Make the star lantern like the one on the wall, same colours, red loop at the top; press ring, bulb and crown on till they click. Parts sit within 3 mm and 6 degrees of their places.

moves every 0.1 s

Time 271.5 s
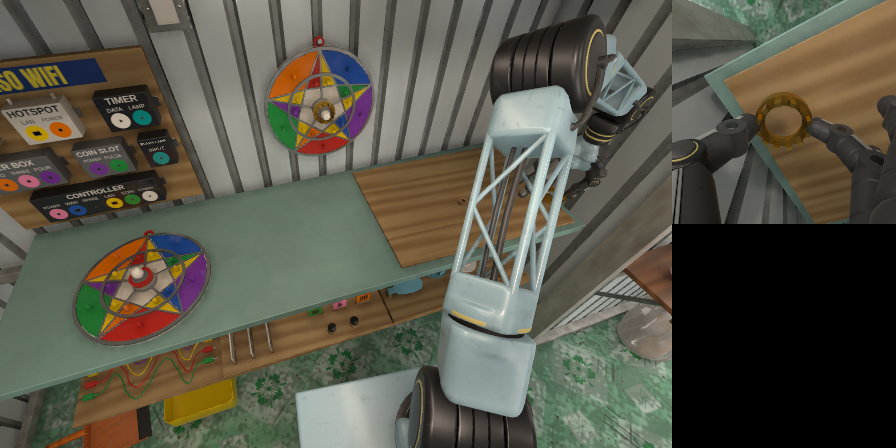C549 R665654420500600501402500519049t500462675i530599674m500535678r470600674e575544359

R431490485499499500500e451467478
R429496485e454470476
R430498484499499501500r500498500e458472474
R430498484499498501500e461474472
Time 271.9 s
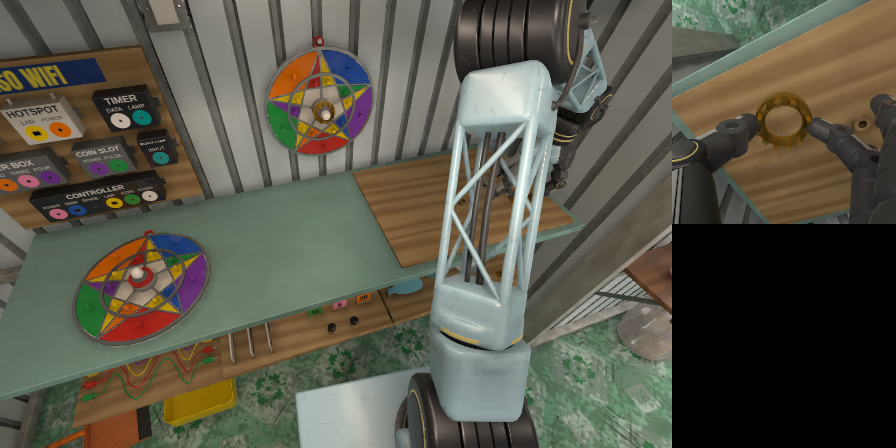C549 R636651414500600501402500518049t500462675i530595676m500535678r470598675e555530348

R430498484498498501500r500497501e464477470
R430498485498498502500e467479469
R430497485499498502500e471480468
R430498485499497502500e473481466
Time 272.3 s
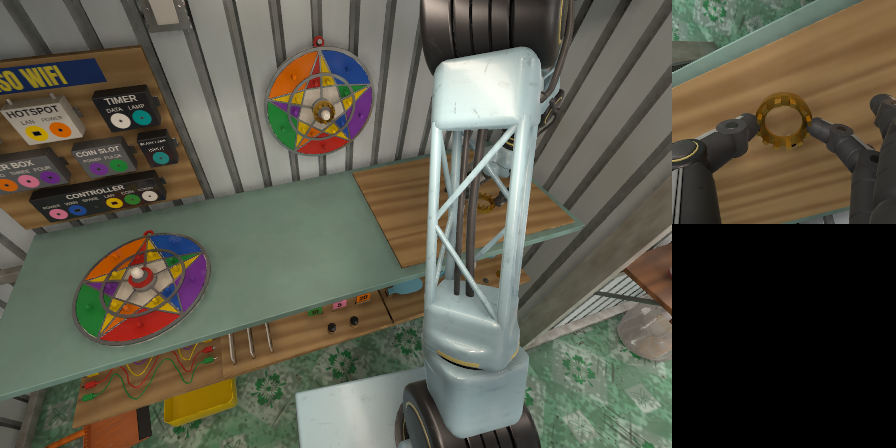C549 R606650407499600500401499515049t500462675i530595676m500535678r470595676e541520334

R431498484e477483465
R431498485499498501500e480485465
R431497484499498502500e483486466
R431497484499498502500e486488467
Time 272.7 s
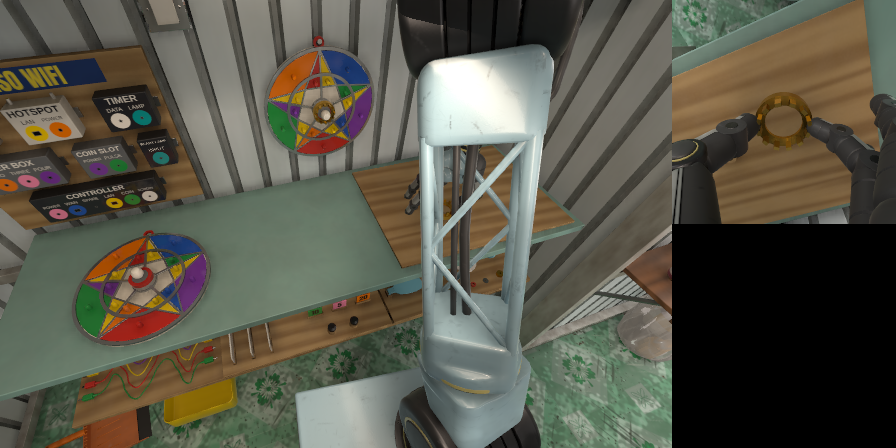C549 R576649401497600500401498511049t500462675i530595676m500535678r470595676e531513319

R431498485499497502500e489489469
R431498485e496490471
R431498485499498501500e508489473
R432497485500498502500e513491477
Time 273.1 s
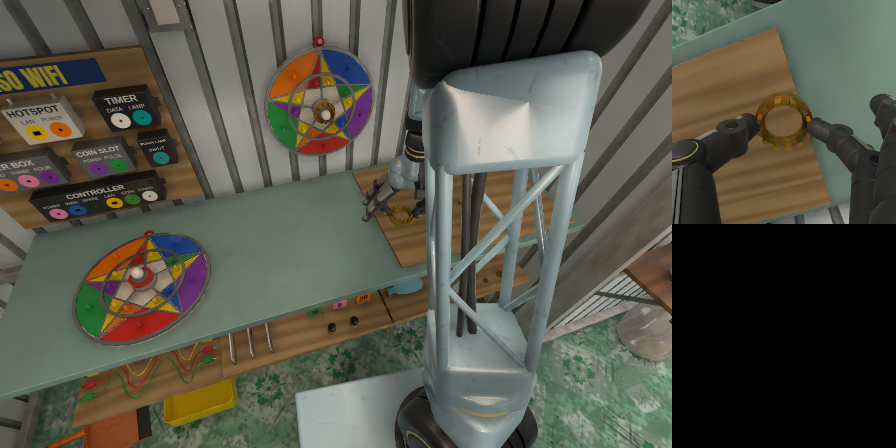C549 R546649394497600499400497508049t500462675i530595676m500535678r470595676e530508306

R433497485500498502500e509493482
R433498485500498502500e504496487
R434498485499497502500e501498492
R435498485499497502500e498499495
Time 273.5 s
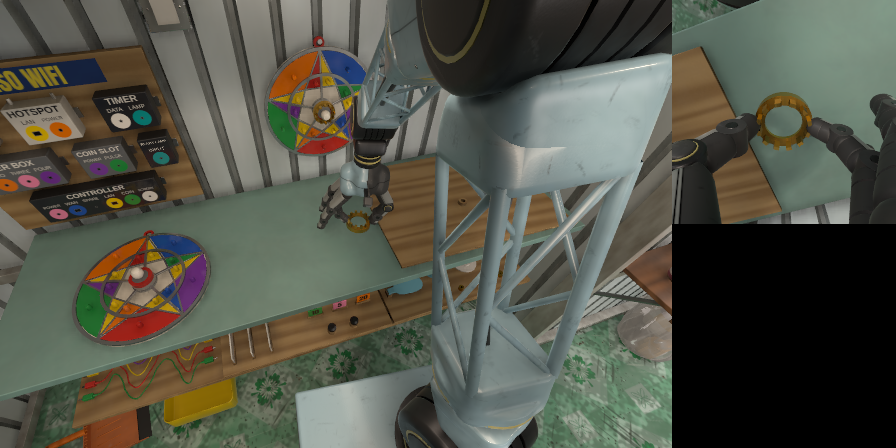C549 R517648388495600499400495505049t500462675i530595676m500535678r470595676e532506299

R435498486500498502500e495500498
R434498486500498502500e493501501
R434498486499498502500e491503503
R434498486499498502500e489504506
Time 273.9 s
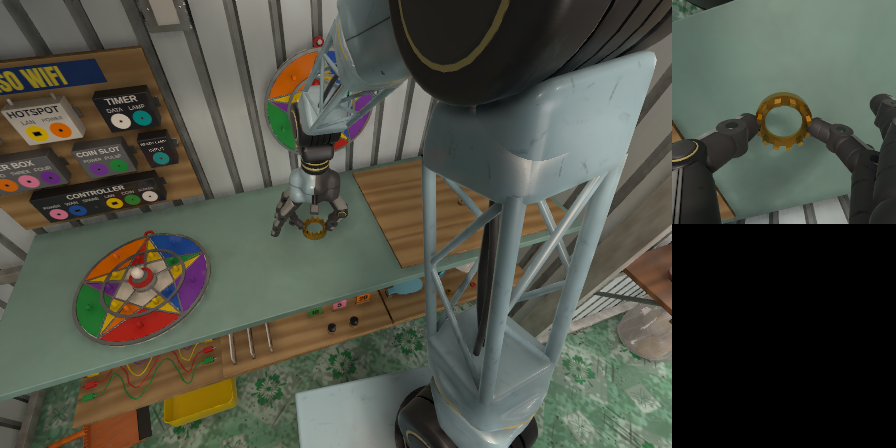C549 R488647382494600498400494502049t500462675i530595676m500535678r470595676e529507299

R433498486500498502500e488504508
R433498485500498502500e487505511
R432498485499498503500e485507513
R431498485499497503500e484509517
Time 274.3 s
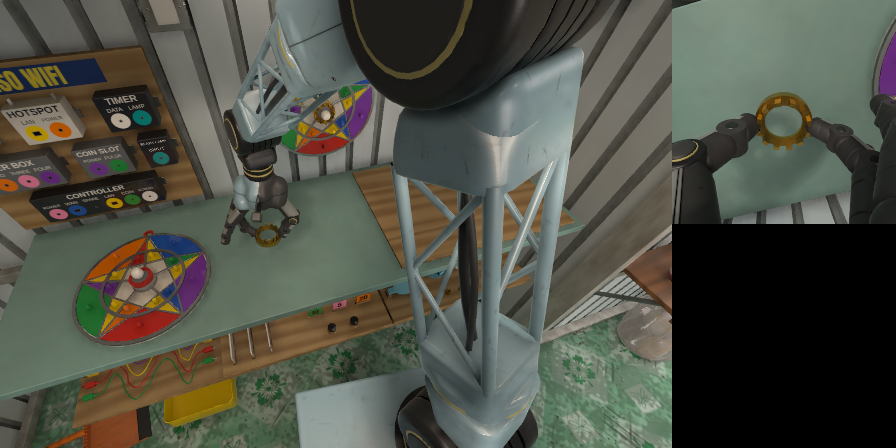C549 R459646375492600498400492499049t500462675i530595676m500535678r470595676e523509303

R430498485e481510518
R431498486500498502500e479512519
R431498485500498502500e478514521
R431498485500498502500e476516523
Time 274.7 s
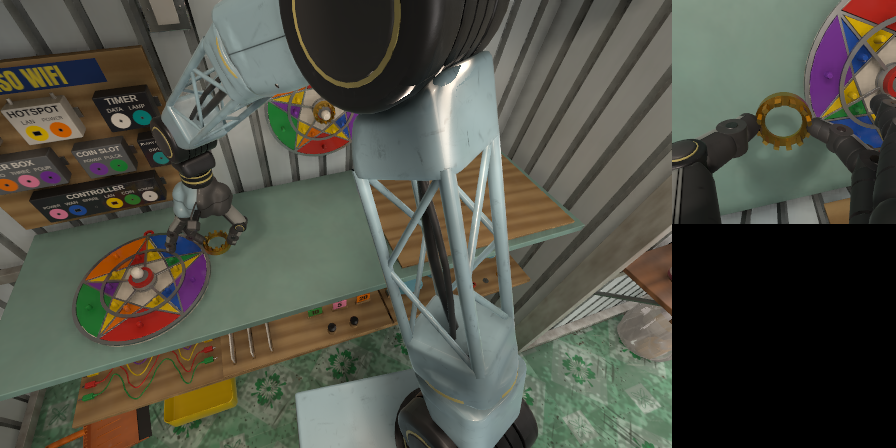C549 R429645368491600497400491496049t500462675i530595676m500535678r470595676e513515312

R430498486500498502500e475519525
R431499485e474523527
R433501486500499502500e473527529
R436505487e472531533
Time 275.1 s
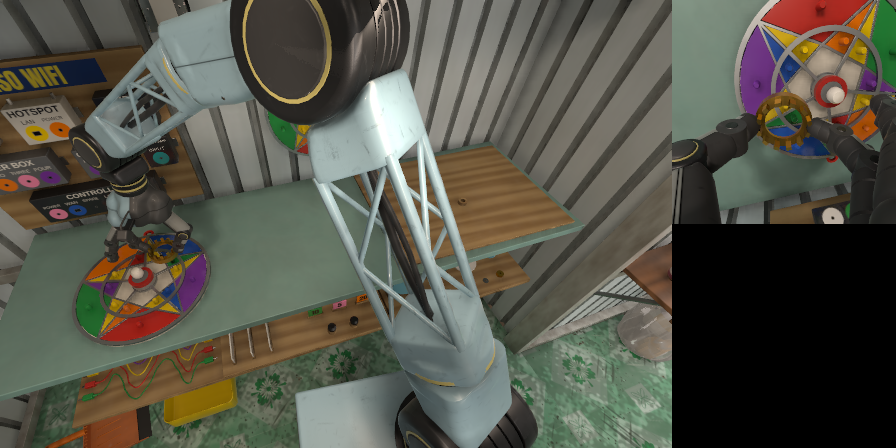C549 R399645362490599497401490494049t500462675i530595676m500535678r470595676e501524323

R446516489e473533532
R462531493e476532528
R479538496e483527523
R492534499e491517515
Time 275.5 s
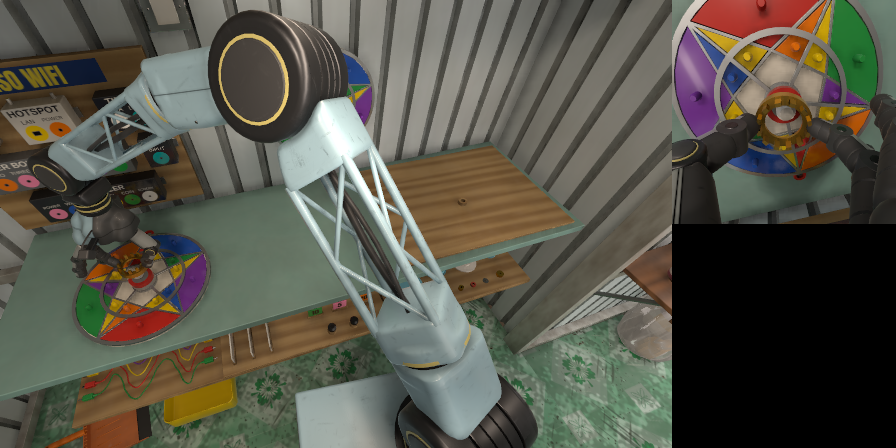C549 R381656358490599497401490494049t500462675i530595676m500535678r470595676e490538335

R500523500
hold
R501502500
hold
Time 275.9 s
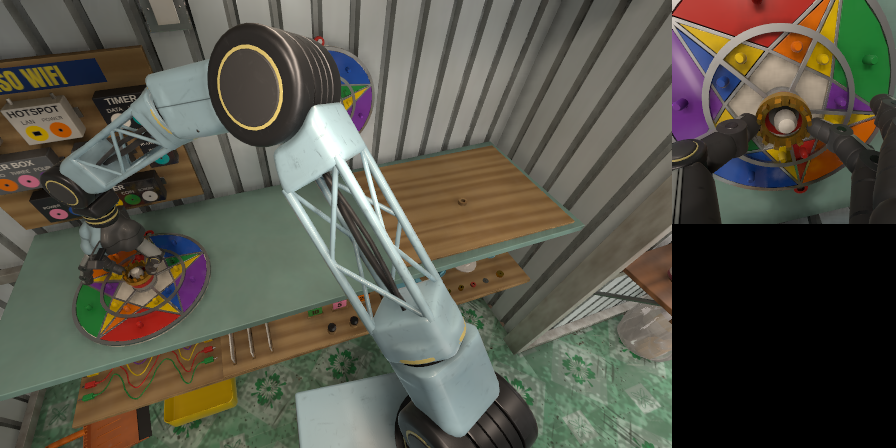C549 R381662358489599497401489493049t500462675i530595676m500535678r470595676e489540337

hold
hold
Re503502505
Re505504510
Re505506512
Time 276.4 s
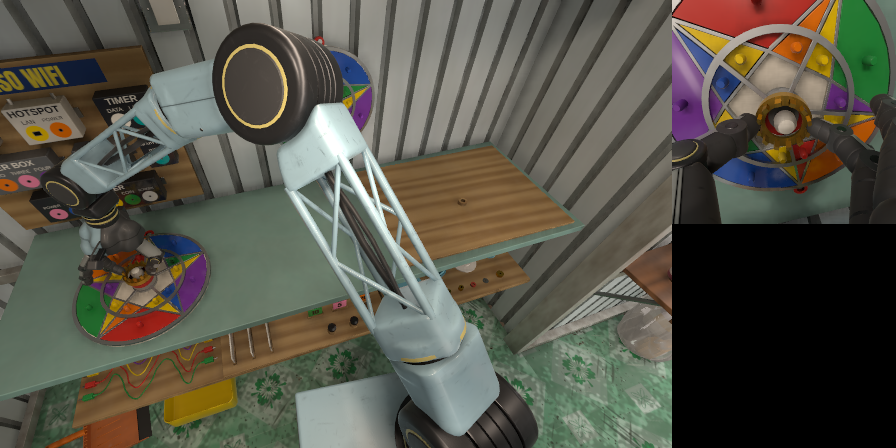C549 R381662358489599497401489493049t500462675i530595676m500535678r470595676e490542340

Re506506511
R500502501501500501500
R502505502502501501500
R501505500
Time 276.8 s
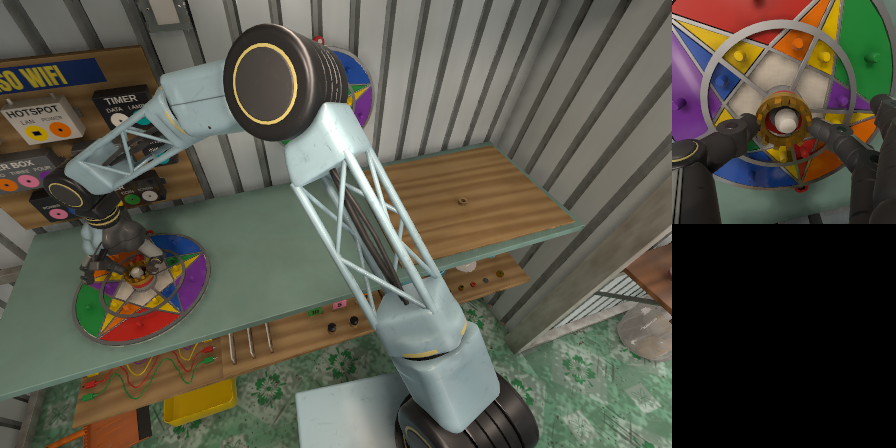C549 R381663359488599498401488494049t500462675i530595676m500535678r470595676e491542341

R500503499
R499502500
R498501500
R497501500500500499500
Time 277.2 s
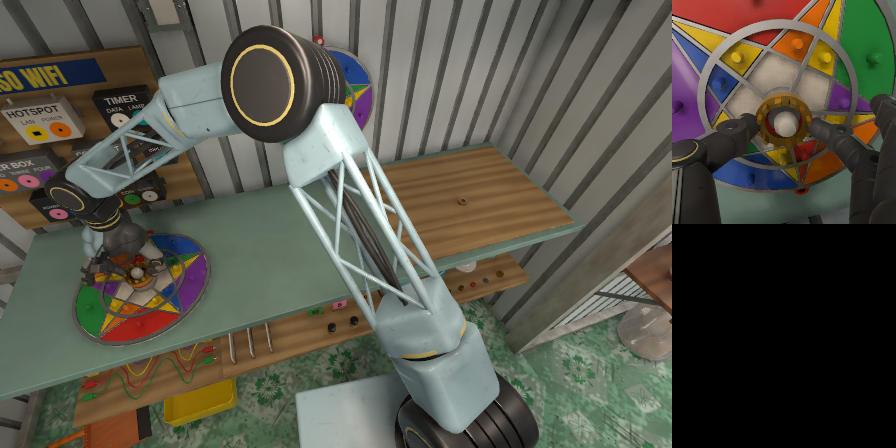C549 R381664358488599499401488494049t500462675i530595676m500535678r470595676e490543341

R498502500501500497500
R498503500501500494500
R498503500501500493500
R499502500500500495500
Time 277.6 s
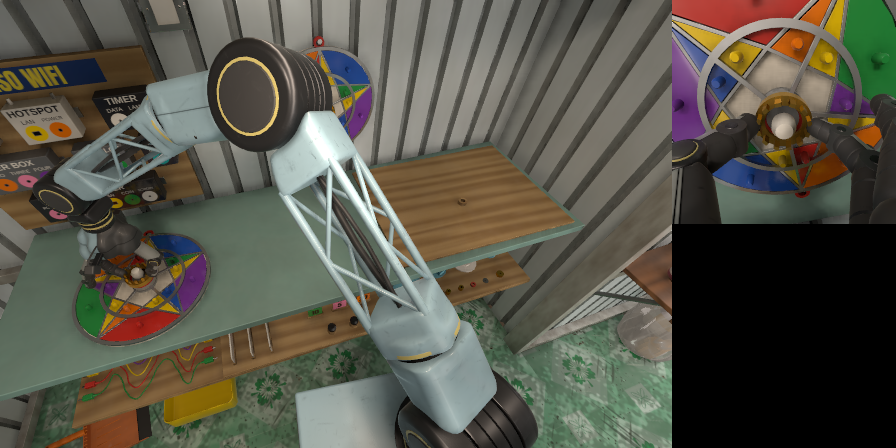C549 R380665359496600500400496494049t500462675i530595676m500535678r470595676e486546340

hold
hold
R500502500
R500505500
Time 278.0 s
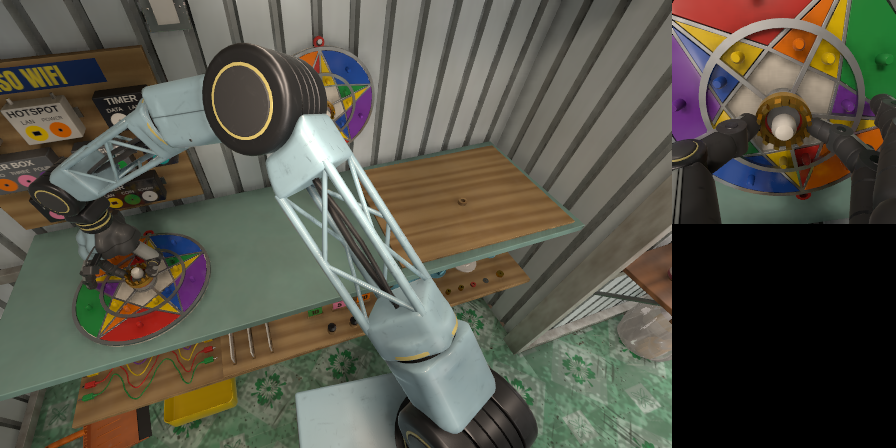C549 R380666358497600499400497494049t500462675i530595676m500535678r470595676e484547340

R500506501
R500507501
R500509500
R500511500
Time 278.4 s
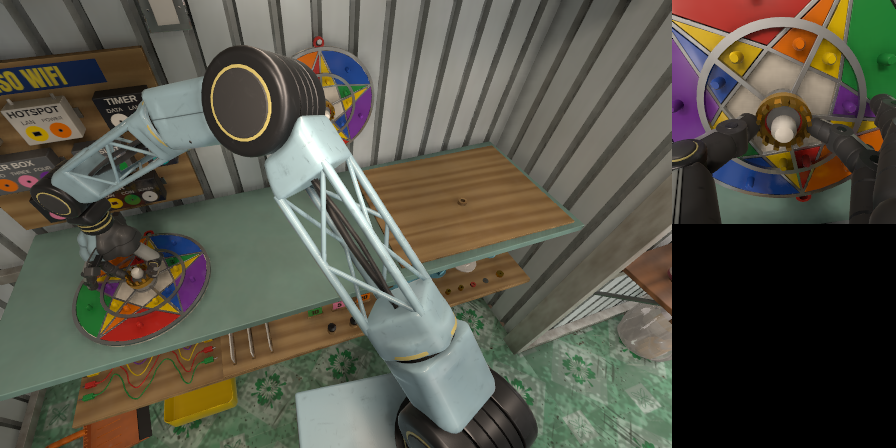C549 R380667359497600499400497494049t500462675i530595676m500535677r470595676e484547341

R500513500e499508507
R500515500e500510510
Re499508508
hold
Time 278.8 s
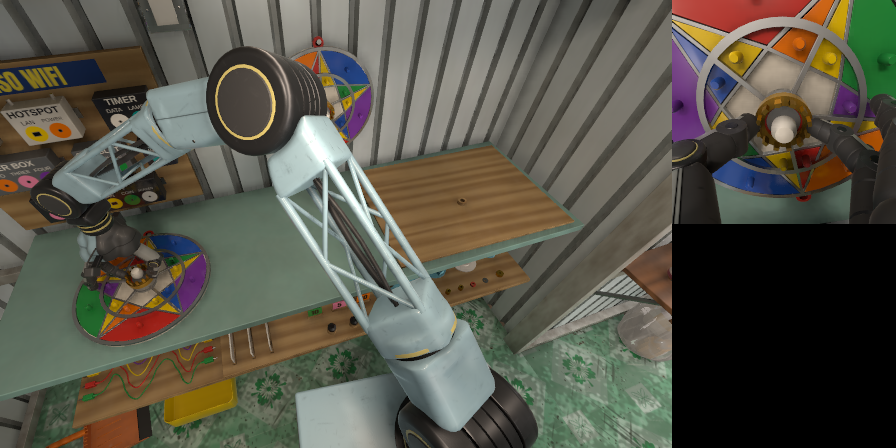C549 R379667359497600500400497494049t500463675i530595676m500535677r470595676e484548343

hold
hold
R500514500
R500513500
hold
R500512500
hold
hold
R500511500
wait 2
R500510500
R500508500
R500507500
R500505500
R500504500
R501502500
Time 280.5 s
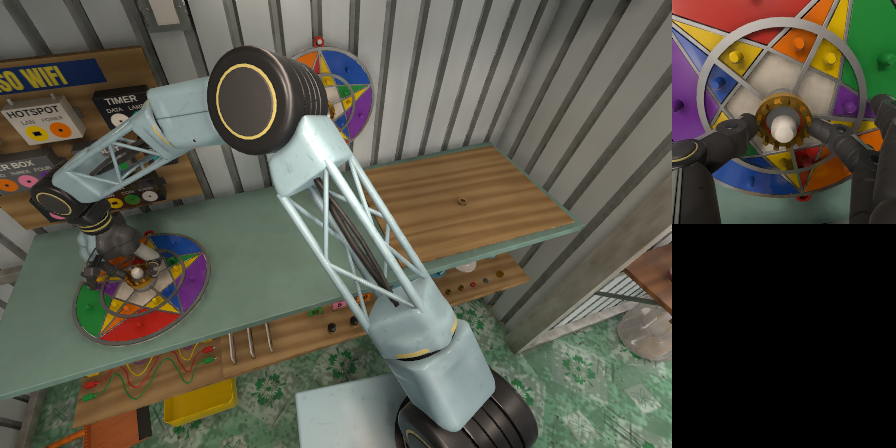C549 R380667359497600499400497494049t500462675i530595676m500535677r470595676e485548342

R502501500500500503500
R504500500500500505500
R506499500499500506500
R506498500499500506500
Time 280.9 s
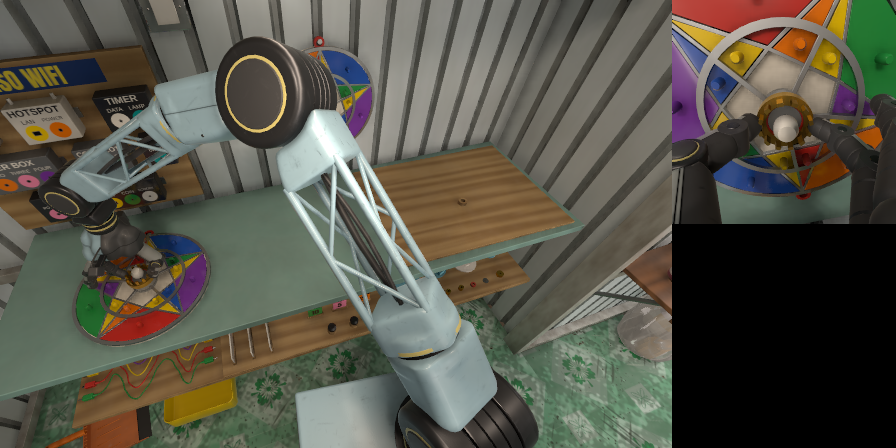C549 R381666359492600499400492494049t500465675i530595676m500537679r470595676e489546343

Rt500520494m500460485
hold
hold
R504493500499500507500
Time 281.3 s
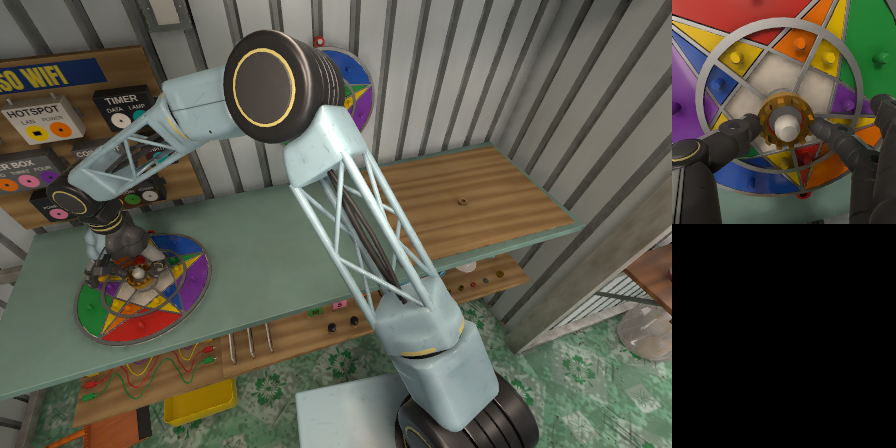C549 R382666358490600499401490494049t500465675i530595676m500538679r470595676e490545343

R507488500499500512500
R507490500499500510500
R503499500
R497503500
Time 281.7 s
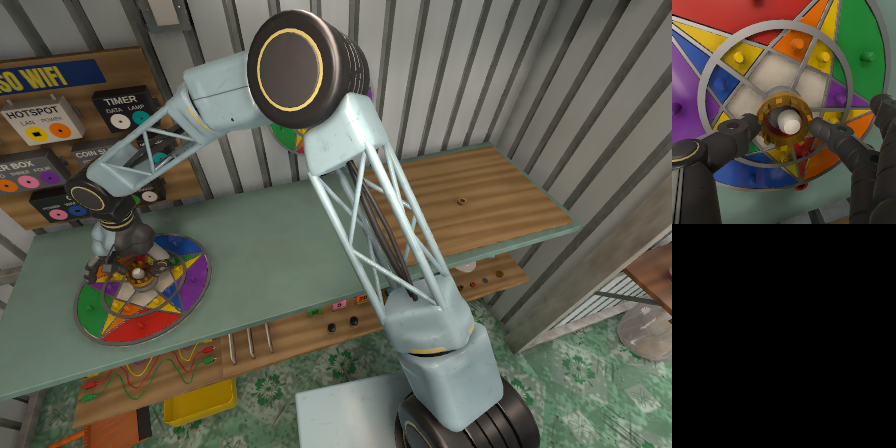C549 R383663358479598498402479494049t500464675i530595676m500536678r470595676e498540344

R497501500
R498501500500500498500
R498502500500500496500
R498503499500500494500
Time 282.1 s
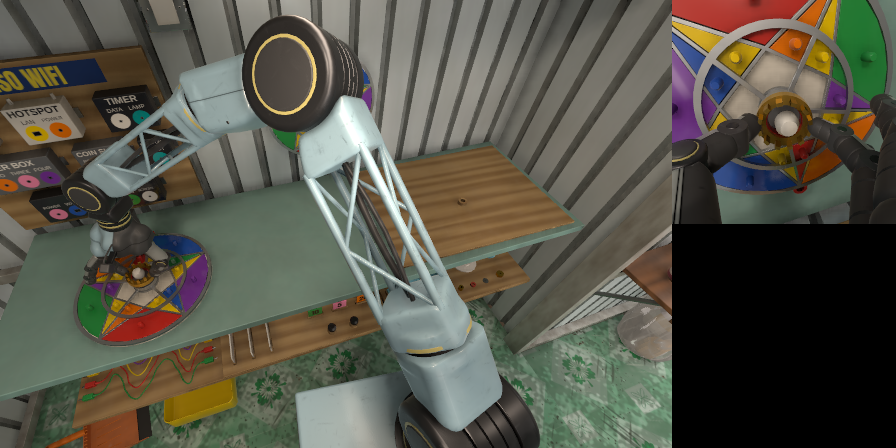C549 R382664358483598498402483494049t500464675i530595676m500536678r470595676e494543344

R498503499501500493500
R499502500501500495500
hold
hold
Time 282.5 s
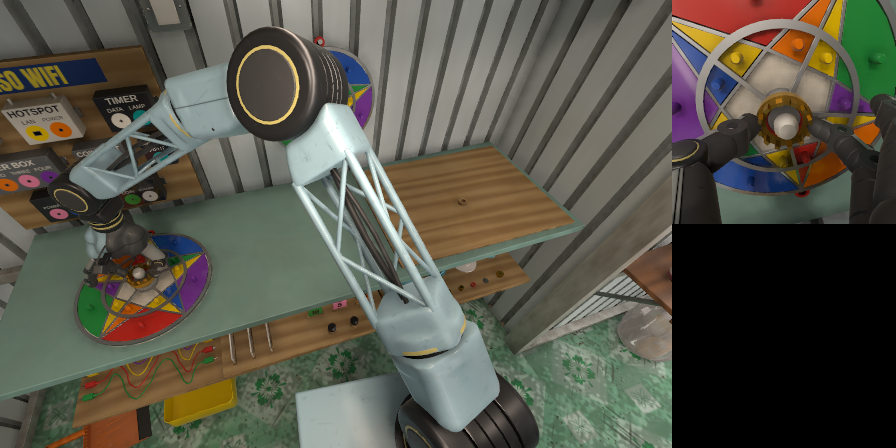C549 R382665358489599498401489494049t500464675i530595676m500536678r470595676e491544343

hold
R500503500
R500505500
R500506500
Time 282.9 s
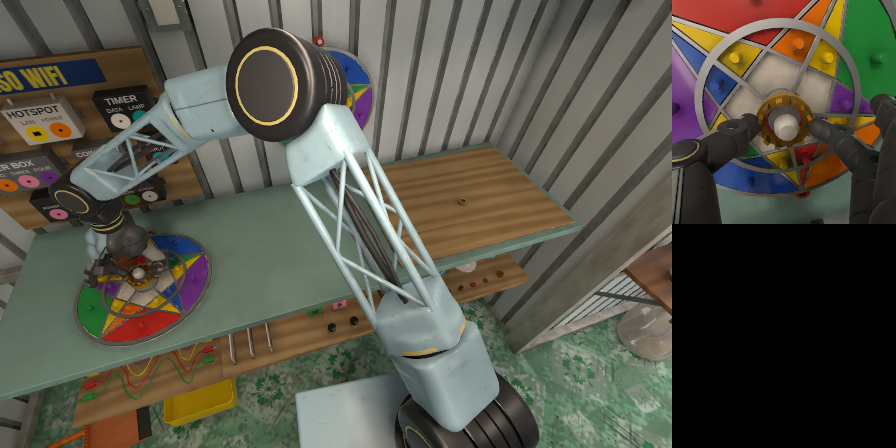C549 R382666358489599498401489494049t500464675i530595676m500536678r470595676e491544343

R501506500
R501509500
R500511500
R500513500
